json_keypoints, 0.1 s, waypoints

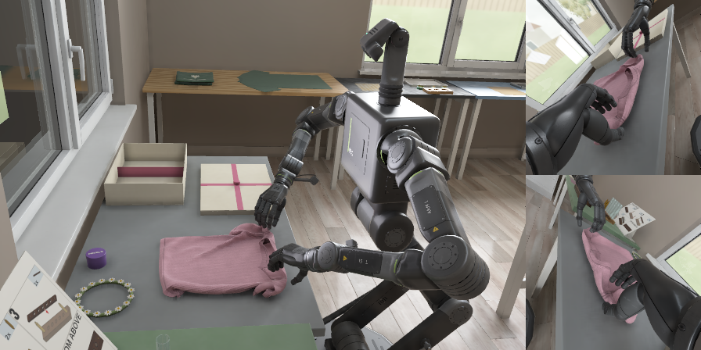R 292 -110 47, 20 28 -94, 54 77 34, 43, tips 14 18 124, 21 76 125, 4 76 125, -12 76 122, -28 78 109. L 293 159 47, 19 -28 -94, -54 77 -34, 44, tips 14 -18 124, 21 -76 125, 4 -76 126, -13 -77 122, -27 -79 110. Base. Camera 555 1173 812, -16 -90 -41, -99 15 5
{"right": {"points": [268.7, -143.2, 159.4, 275.5, -134.1, 35.8, 309.5, -85.6, 57.3], "thumb": [14.5, 17.8, 123.9], "index": [20.7, 75.6, 125.4], "middle": [3.9, 75.8, 125.4], "ring": [-12.2, 76.1, 121.7], "little": [-28.0, 78.3, 109.3]}, "left": {"points": [269.4, 192.9, 159.8, 275.6, 183.6, 36.1, 309.7, 134.3, 58.0], "thumb": [14.5, -17.6, 124.3], "index": [21.1, -76.3, 125.4], "middle": [4.0, -76.4, 125.5], "ring": [-12.6, -76.9, 121.8], "little": [-27.4, -78.8, 109.6]}, "base": [0.0, 0.0, 0.000]}

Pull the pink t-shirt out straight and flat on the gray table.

{"right": {"points": [270.6, -151.9, 191.8, 277.2, -142.9, 68.2, 311.5, -94.1, 89.8], "thumb": [14.6, 17.4, 123.9], "index": [20.7, 75.4, 125.4], "middle": [4.0, 75.4, 125.3], "ring": [-12.2, 76.3, 121.7], "little": [-27.9, 78.0, 109.3]}, "left": {"points": [273.8, 200.8, 191.8, 279.8, 191.7, 68.0, 314.3, 142.0, 90.1], "thumb": [14.6, -17.1, 124.3], "index": [21.0, -76.6, 125.4], "middle": [4.1, -76.6, 125.5], "ring": [-12.6, -77.2, 121.8], "little": [-27.4, -79.0, 109.6]}, "base": [-0.8, 0.0, 0.000]}
